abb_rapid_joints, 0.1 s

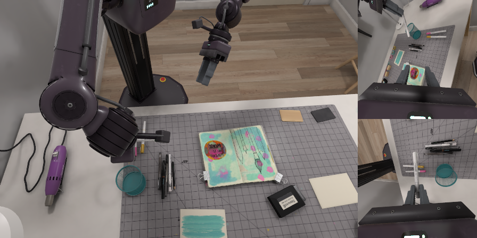R joints 138 5 133 88 61 66 -36, 428 -430 227, -30 16 -94, 66 -68 -32, 10. L joints 100 30 -97 112 -36 0 -136, 455 -130 222, 19 -74 -65, -68 38 -63, 40. Torso joints 634. Camera 656 -494 718, -30 36 -88, 76 65 1
T_ROB_R: MoveAbsJ [137.8,5.4,132.6,88.1,60.6,65.9,-36.4], vmax, fine, tool0;
T_ROB_R: g_MoveTo 10.1;
T_ROB_L: MoveAbsJ [100.0,30.0,-96.5,112.4,-36.1,-0.3,-136.0], vmax, fine, tool0;
T_ROB_L: g_MoveTo 40.0;
Set_torso [633.6];

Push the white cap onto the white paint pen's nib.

T_ROB_R: MoveAbsJ [133.9,3.8,132.3,82.8,57.7,70.2,-33.4], vmax, fine, tool0;
T_ROB_R: g_MoveTo 0.0;
